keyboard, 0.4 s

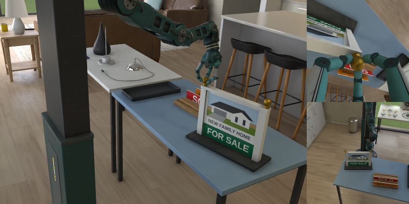R 271 575 1545, -14 97 17, -59 -23 78, 25, tips 0 -21 151, 18 10 151, -18 10 151. Base. Camera 890, 1 41 91, 100 -3 0

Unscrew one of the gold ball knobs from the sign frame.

> q50 x15
